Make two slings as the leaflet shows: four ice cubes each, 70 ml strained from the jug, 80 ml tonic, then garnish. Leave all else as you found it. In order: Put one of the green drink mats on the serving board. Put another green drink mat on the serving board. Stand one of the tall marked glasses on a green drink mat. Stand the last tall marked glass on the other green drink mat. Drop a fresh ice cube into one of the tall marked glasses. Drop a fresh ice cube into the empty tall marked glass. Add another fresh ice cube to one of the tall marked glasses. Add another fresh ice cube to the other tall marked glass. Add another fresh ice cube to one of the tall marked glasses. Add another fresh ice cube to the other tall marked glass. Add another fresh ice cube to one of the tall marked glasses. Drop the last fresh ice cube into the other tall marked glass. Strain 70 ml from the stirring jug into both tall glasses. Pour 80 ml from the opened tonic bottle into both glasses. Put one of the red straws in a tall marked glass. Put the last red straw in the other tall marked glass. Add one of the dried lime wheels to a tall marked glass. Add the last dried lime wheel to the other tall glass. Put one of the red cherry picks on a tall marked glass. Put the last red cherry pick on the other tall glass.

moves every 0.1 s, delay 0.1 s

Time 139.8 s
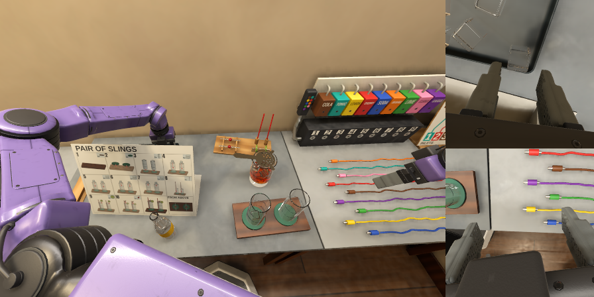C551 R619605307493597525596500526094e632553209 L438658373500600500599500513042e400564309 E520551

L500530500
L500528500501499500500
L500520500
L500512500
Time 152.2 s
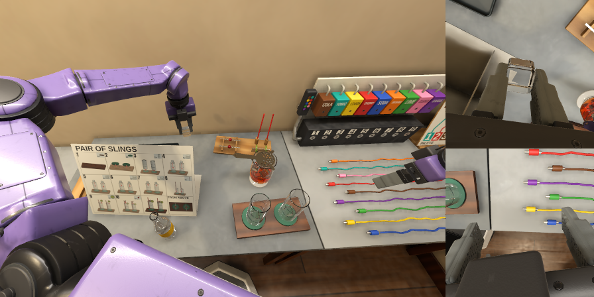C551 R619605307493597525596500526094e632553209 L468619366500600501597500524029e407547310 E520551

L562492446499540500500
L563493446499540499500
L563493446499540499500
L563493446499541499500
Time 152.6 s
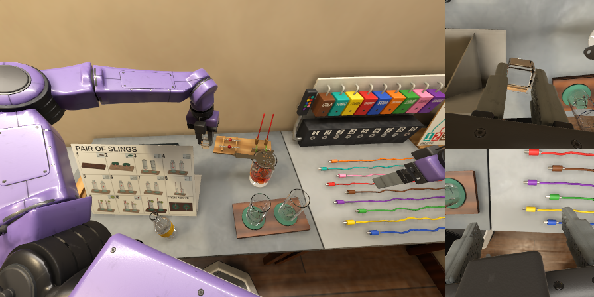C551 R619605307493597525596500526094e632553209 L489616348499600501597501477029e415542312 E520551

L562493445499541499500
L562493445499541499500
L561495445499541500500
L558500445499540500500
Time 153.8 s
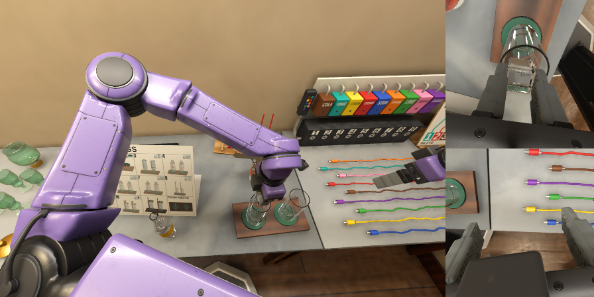C551 R619605307493597525596500526094e632553209 L532628302500600500513500401029e456542319 E520551

hold
hold
hold
hold
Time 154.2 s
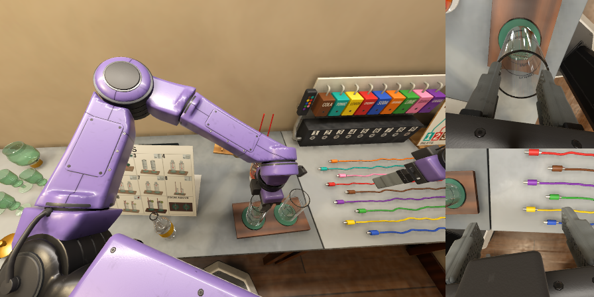C551 R619605307493597525596500526094e632553209 L532632301500600500511500401042e457544319 E520551

L500495500
L500488502500499500500
L499478509500495500500
L498472520500491500500
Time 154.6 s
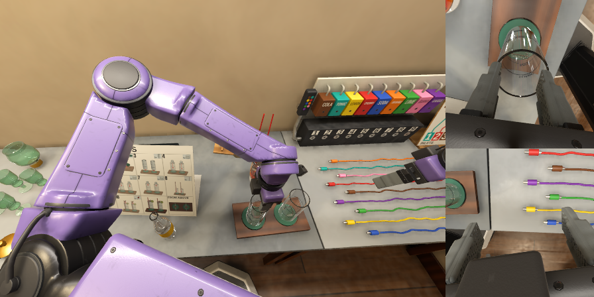C551 R619605307493597525596500526094e632553209 L532630301500600500511500401042e457543319 E520551

L495470539500483500500
L493471555500475500500
L490474567500470500500
L486477569500468501500
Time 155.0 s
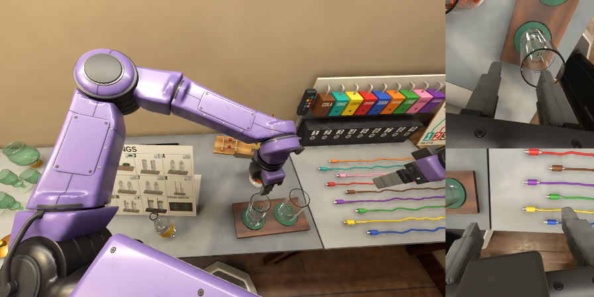C551 R619605307493597525596500526094e632553210 L531619315501600500533500405042e449540319 E520551

L478484565500467501500
L468490557500467500500
L454500548500467500500
L442507540501467500500
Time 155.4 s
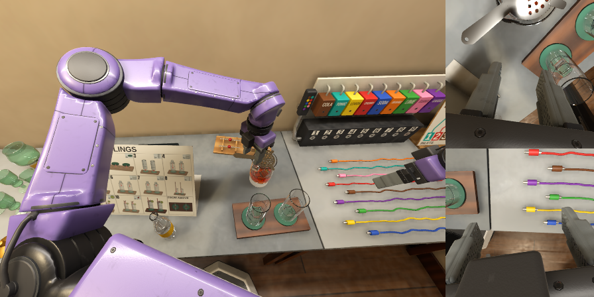C551 R619605307493597525596500526094e632553209 L524614335500600500562500422042e444540318 E520551

L434512535500467501500
L430514532500467501500
L429516531500467501500
L429516530500467501500
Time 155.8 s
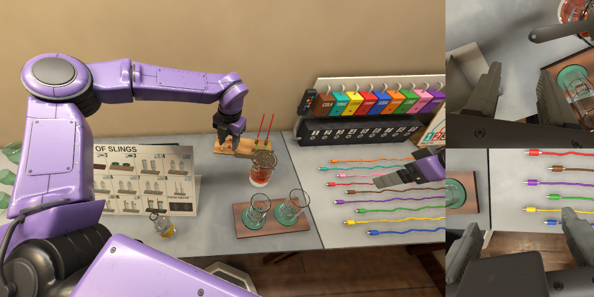C551 R619605307493597525596500526094e632553209 L504617348500600500588499452042e428542317 E520551

L429516530500467501500
L429516530500467501500
L429516530500467501500
L429516530501467501500
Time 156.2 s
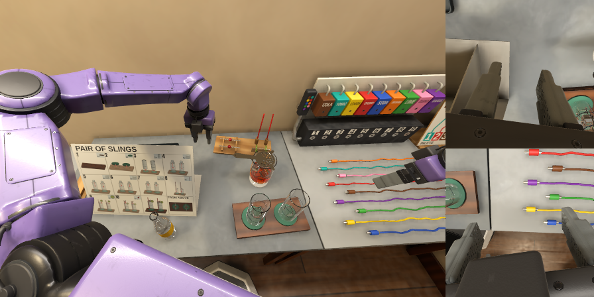C551 R619605307493597525596500526094e632553209 L479623358501600500599499490042e412547313 E520551

L429516530501467501500
L430518530500467501500
L432522527500467501500
L435529523500467501500
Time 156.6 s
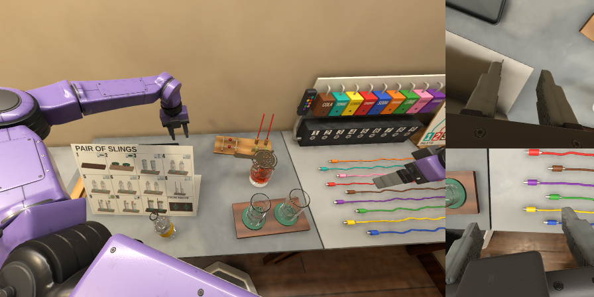C551 R619605307493597525596500526094e632553209 L455628369501600500596500529042e401552307 E520551

L439538516500467501500
L443546511501467501500
L448551505501469501500
L453551502501471501500
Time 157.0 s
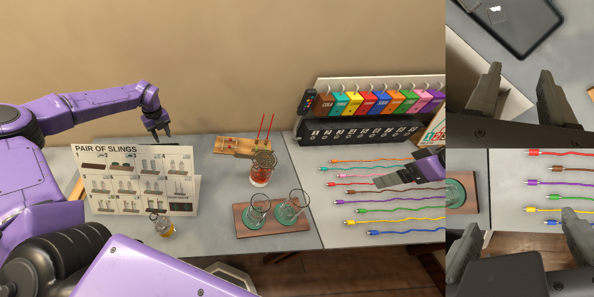C551 R619605307493597525596500526094e632553209 L434640375500600499577500564042e396559305 E520551

L464542501500477500500
L475530501500483500500
L487516500
L495507500
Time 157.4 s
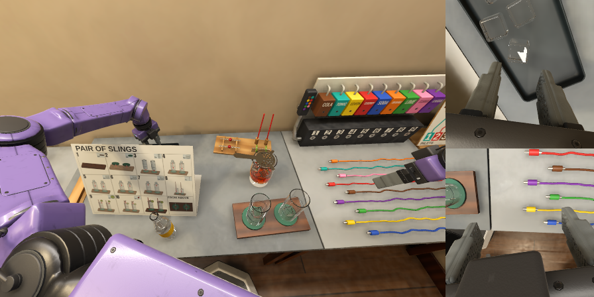C551 R619605307493597525596500526094e632553209 L420655376500600499555501583042e395565304 E520551

hold
hold
hold
L500504500501499500500
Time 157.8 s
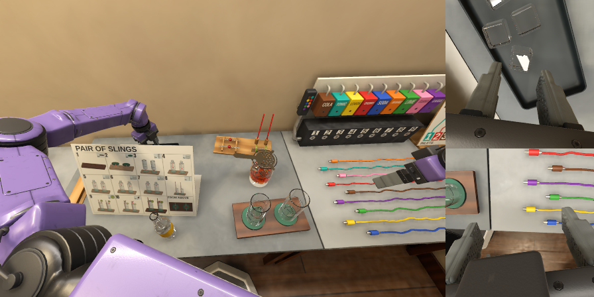C551 R619605307493597525596500526094e632553209 L419657376500600499553500585042e394565304 E520551

L501510501
L502520501501498500500
L502527501500498500500
L502529501500498500500
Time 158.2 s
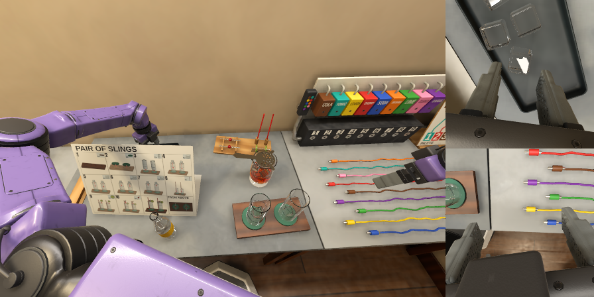C551 R619605307493597525596500526094e632553210 L419660376500600500552500586042e395566305 E520551

L501527501
L501520501
L500512500
L500505500
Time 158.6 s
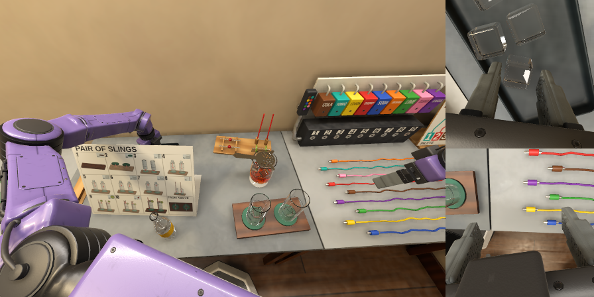C551 R619605307493597525596500526094e632553209 L420669376500600500550500587042e399570308 E520551

hold
hold
L500500500500500500460
L500500500500500500460
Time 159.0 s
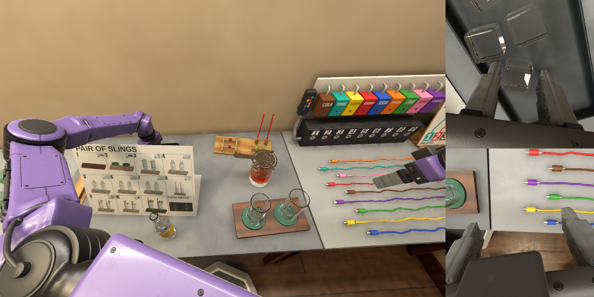C551 R619605307493597525596500526094e632553209 L420671376500600500550500587042e399570309 E520551

L500500500500500500460
hold
hold
hold
